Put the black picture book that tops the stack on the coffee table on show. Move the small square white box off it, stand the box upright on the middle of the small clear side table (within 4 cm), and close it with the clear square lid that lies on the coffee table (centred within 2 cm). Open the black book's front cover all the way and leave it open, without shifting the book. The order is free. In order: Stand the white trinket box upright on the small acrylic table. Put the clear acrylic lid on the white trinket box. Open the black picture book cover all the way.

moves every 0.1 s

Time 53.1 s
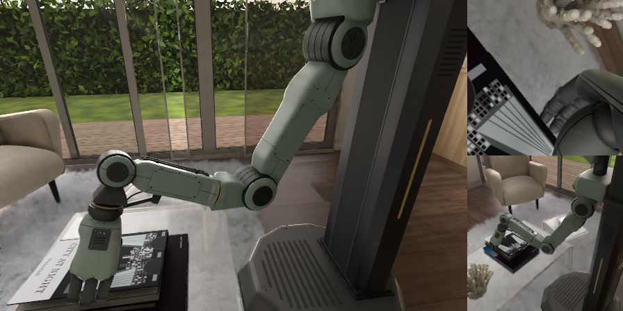C523 R423618353457587525514534407052t519521648i527593650m505590650r484591646e508591397

R497472509501500501500
R497469511500499503500i500494499
R497466514500498505500
R497464518500498505500
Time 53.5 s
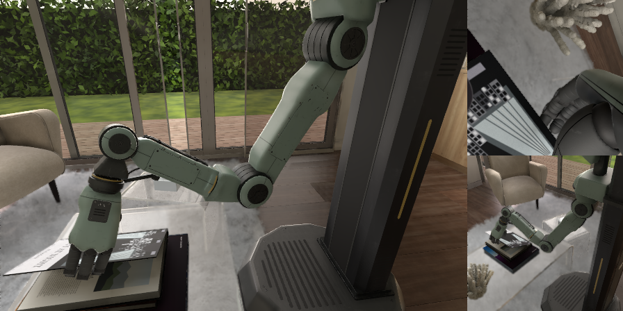C523 R423606357454585524514534407048t519521648i527587650m505590650r484591646e506589398

R497464523500498505500i500499500
R496466528500498506500i500501500
R495470533499498506500
R495476533499498505500i500502500
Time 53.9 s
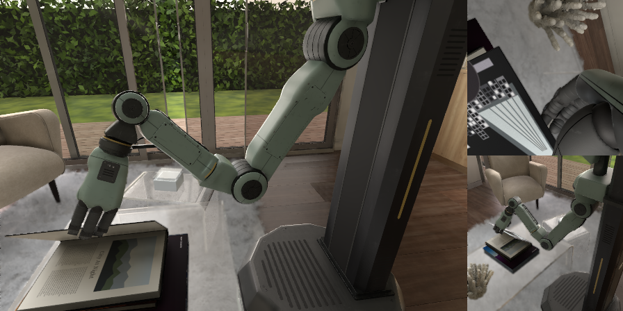C523 R421588370444580521514534407049t519521648i527588649m505590650r484591646e503589402

R496487521500499503500
R497497507501500501500i500502500
Ri500502500m500500499
hold
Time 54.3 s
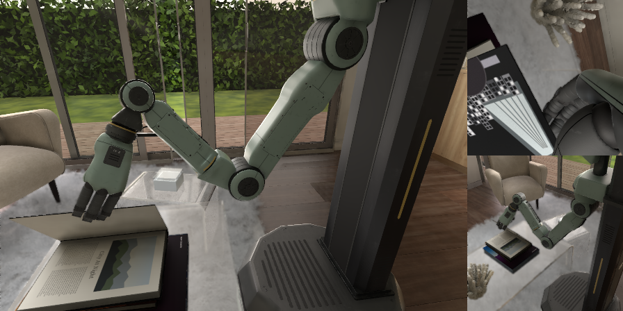C523 R421584376442579520514534407050t519521648i527590649m505591650r484591646e502588405

hold
hold
Rm500500501
R498501499
hold
Rm500499500
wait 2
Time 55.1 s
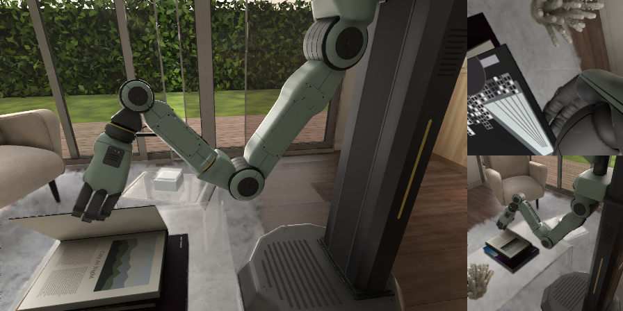C523 R420584376442579521514534407051t519521648i527590649m505592650r484591646e502588404

R496498518493499503500t500503500i500498500r500496500
R495493536487497507500t500507500i500494500r500493500
R495492543484497507500t500510500i500491500r500490500
R495493543483498505500t500502500i500497500r500497500
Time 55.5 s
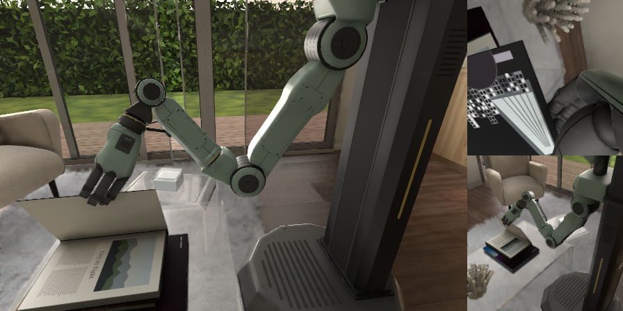C523 R419581387436576506514520403042t520527648i527585650m505591650r484584646e505591414

R496495545483499503500t501505499i500499500m500497499
R498499548483500501500t501518496i500491498m500490498
R500505550484501499500t503529491i499484496m500488497r500498500
R500512551484500498500t502527491i499483496m500489498r500499500
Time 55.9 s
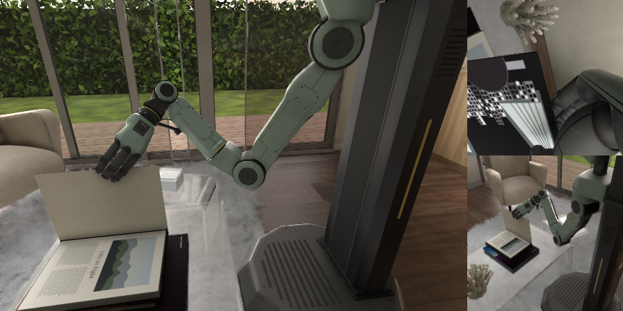C523 R419580407434574486515494401014t521545645i527575648m505582648r484584646e509592428

R500517550484500498500t499485504i500507502m500500501r500499500
R501521550485500497500t498474507i501513503m500504502r500501500
R504527547487500496500t499469506i501517503m500508502r500504500
R505531543488500496500t499490502i500503501m500501501r500499500
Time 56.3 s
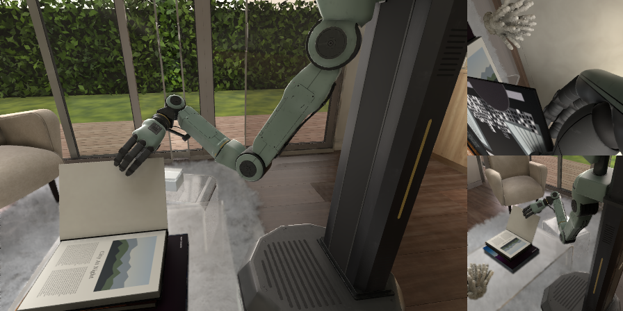C523 R420588428438571468515471406037t519528649i527584650m505583649r484584646e512592439

R506535539488500496500t500495500i500501500m500503500r500502500
R507538536489499495500
R506542531491499495500t500496500i500505500m500506500r500506500
R505544525492499495500t500499500i500502500m500502500r500502500
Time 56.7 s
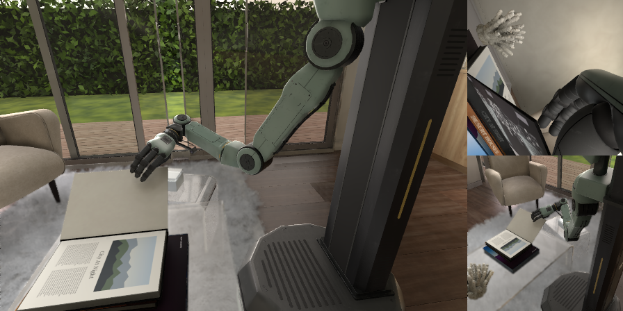C523 R424604443443568454514453413046t519522649i527586650m505587650r484587646e513590447

R503544519493499495500t500497500i500504500m500504500r500504500
R502542515495499496500m500502500
R500537511497500497500t501495500i500505500m500505500r500506500
R499533508498500497500t501493499i500508500m500507500r500508500
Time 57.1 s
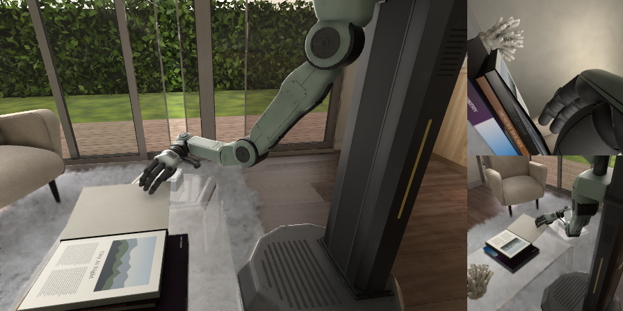C523 R426621449447566447513444418054t519518649i527591650m505591650r484591646e510586453

R497529508499500498500t501492499i500508500m500507500r500507500
R496523510t500494499i500505500m500505500
R496515507t500497500
Rt500501500
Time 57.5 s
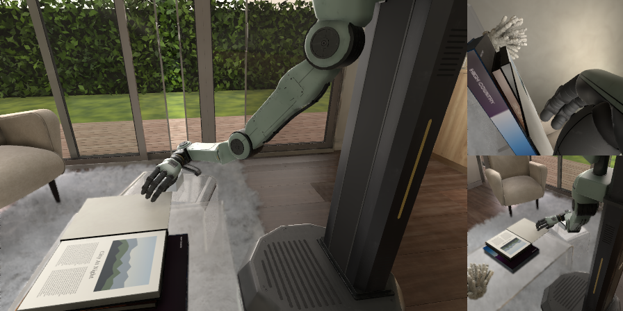C523 R426629452448566445512442419069t520510648i527598650m505598650r484598646e506582457

Rt500504501
hold
hold
hold
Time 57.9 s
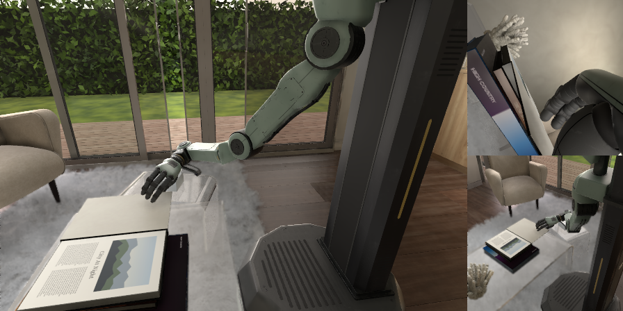C523 R426630452448566446512443419066t520513649i527598650m505598650r484598646e506582457

R497504503
hold
R497504503
hold
hold
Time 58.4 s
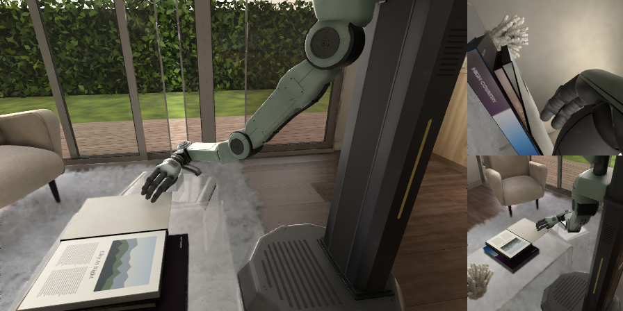C523 R426630452448566446512443419065t520514649i527598650m505598650r484598646e506582457

R500499514500501500500t499498500i500502500m500502500r500503500
R503495525499502499500
R504491523498507498500t500495500i500505500m500505500r500506500
R504490516497512496500t500493500i500508500m500508500r500508500
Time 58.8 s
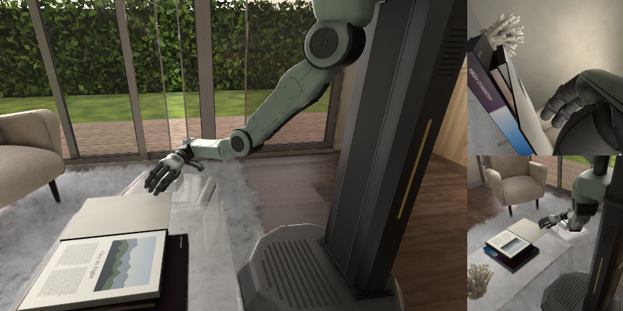C523 R427627460447567448507442419070t519511649i527601650m505601650r484602646e508582460

R504489511497515495500t500490500i500510500m500510500r500510500
R503489510497515495500t500489500i500511500m500511500r500510500
R504490508496515495500t500489500i500511500m500511500r500510500
R504489508496516496500t500489500i500509500m500511500r500510500
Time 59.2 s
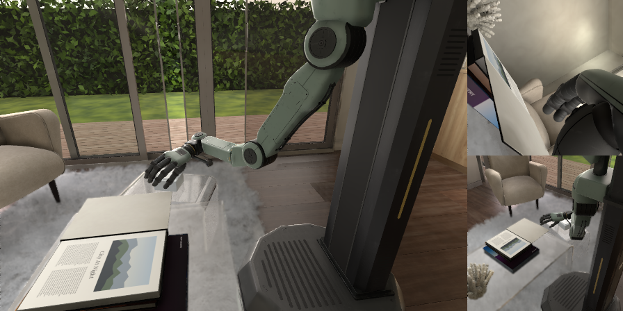C523 R430621464442569458484439423098t519498649i527615650m505614650r484615646e519590453

R503489508497516496500t500490499i500506500m500510500r500510500
R503489509497515496500t500493498i500506499m500508500r500508499
R503489509496515496500t500496499i500505499
R503489509496515495500r500502500
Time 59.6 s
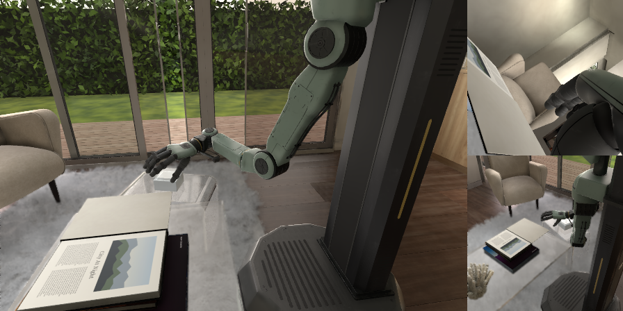C523 R431615469438572469462437432115t519488648i528624649m505625650r484626645e528596446

R503489509497515495500
R503490508497514496500
R501495505498509498500
hold
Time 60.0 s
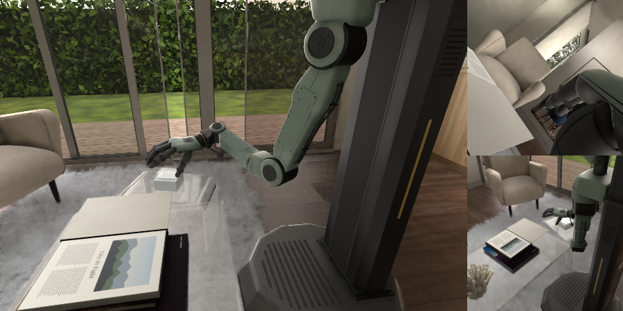C523 R433610472437575478446438443115t519487647i528625649m505626650r484627646e534599441

hold
R499502500
hold
hold
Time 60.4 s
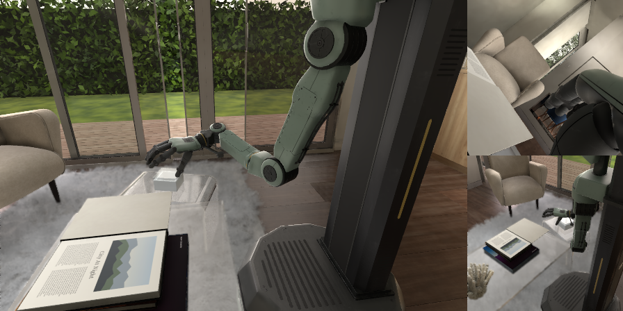C523 R433610472437575478446438443115t519487647i528625649m505626650r484626646e534599441

hold
hold
hold
hold
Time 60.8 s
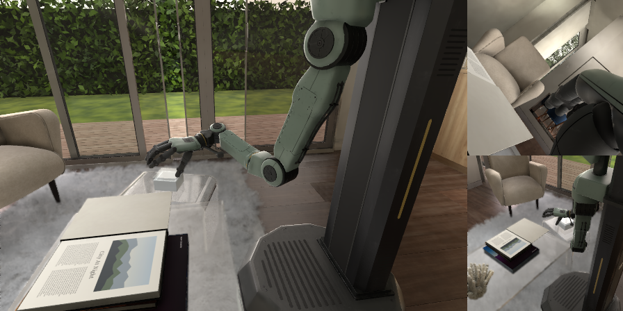C523 R433610472437575478446438443115t519487647i528625649m505626650r484626646e534599441

hold
hold
hold
hold
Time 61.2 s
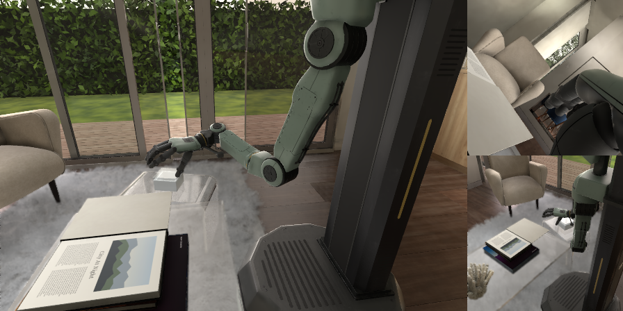C523 R433610472437575478446438443115t519487647i528625649m505626650r484626646e534599441

done
